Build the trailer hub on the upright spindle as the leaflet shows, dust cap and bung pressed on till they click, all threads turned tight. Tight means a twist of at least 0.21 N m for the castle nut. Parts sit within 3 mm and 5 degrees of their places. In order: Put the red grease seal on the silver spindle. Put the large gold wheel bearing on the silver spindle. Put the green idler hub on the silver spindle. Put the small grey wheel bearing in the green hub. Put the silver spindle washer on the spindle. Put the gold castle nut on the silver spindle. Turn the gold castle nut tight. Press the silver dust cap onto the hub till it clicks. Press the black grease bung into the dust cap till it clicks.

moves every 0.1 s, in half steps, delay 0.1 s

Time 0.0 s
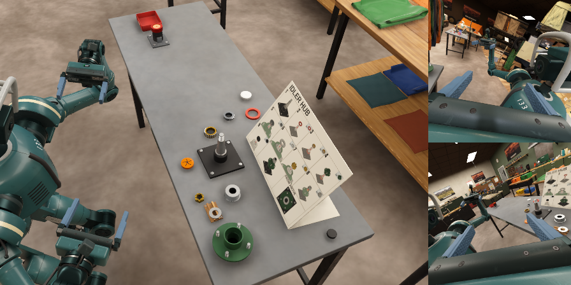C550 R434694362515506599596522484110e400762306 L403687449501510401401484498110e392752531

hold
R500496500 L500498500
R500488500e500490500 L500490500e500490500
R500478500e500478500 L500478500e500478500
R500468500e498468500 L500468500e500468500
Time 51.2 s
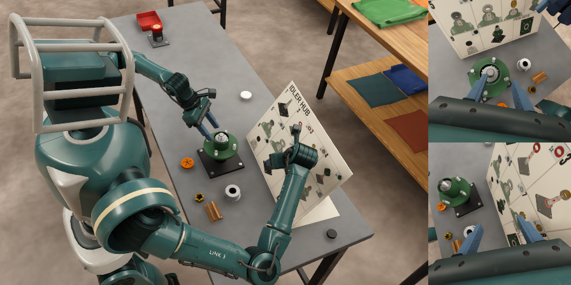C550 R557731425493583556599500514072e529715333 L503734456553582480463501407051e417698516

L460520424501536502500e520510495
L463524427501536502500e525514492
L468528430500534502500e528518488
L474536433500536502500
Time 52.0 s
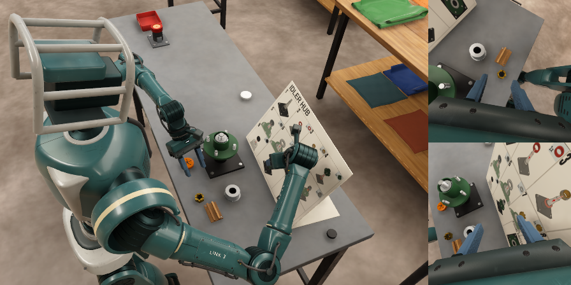C550 R557731425493583556599500513072e529715333 L489749426532585458420501440051e428707510

L510564461502532500500
L509548473500524500500
L506530483500514500500
L502514492500506500500
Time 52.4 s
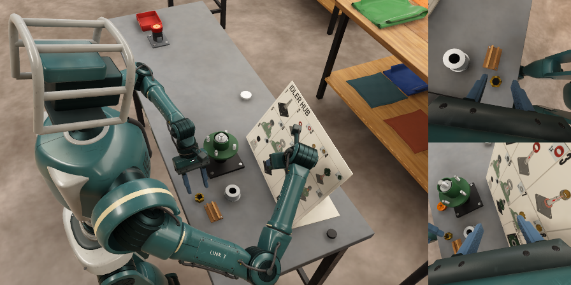C550 R557731425493583556599500513072e529715333 L491762418521586453408500460051e436712504

L500504498500502500500
hold
hold
L502500500500494500495
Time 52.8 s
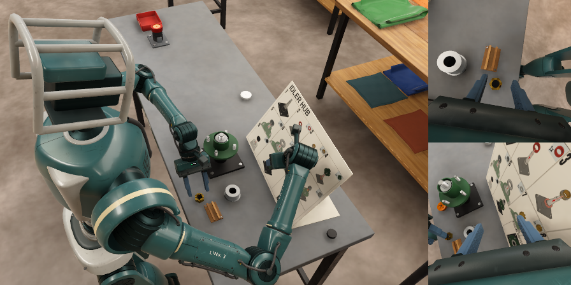C550 R557731425493583556599500514072e529715333 L491764417519586452407500463051e437713503

L502502500502488500500
L502506500501478502500
L504510501501468502500
L504512501502464500500
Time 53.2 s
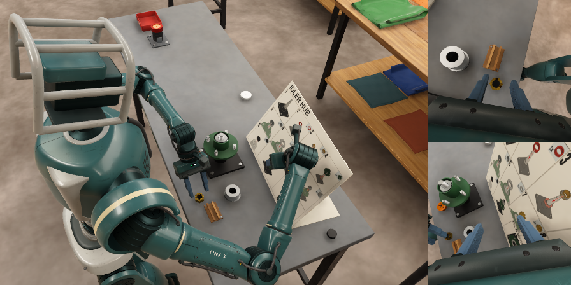C550 R557731425493583556599500514072e529715333 L492765417524586456413499451046e436715503

L504512501501464502500
L504512501501464502500e497520487
L503512503502464500500
L501512502501462502500
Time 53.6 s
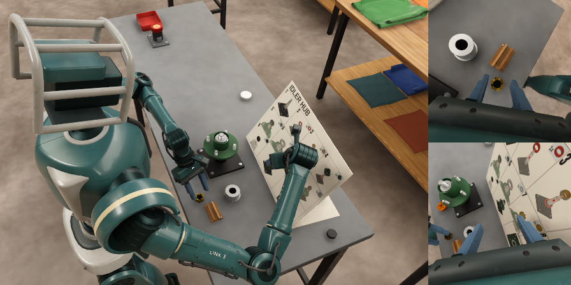C550 R557731425493583556599500513072e529715333 L493768417534587465430499429046e434720500

L501512502501464502500
L503516503504470501500
L503518503502474500500
L501522502
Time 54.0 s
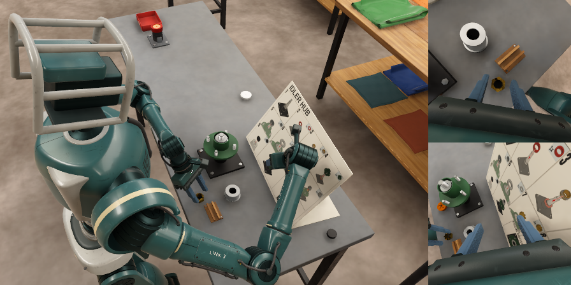C550 R557731425493583556599500513072e529715333 L493771418541588476450500413046e433726496

L500524500500496500500
L500516500
hold
hold
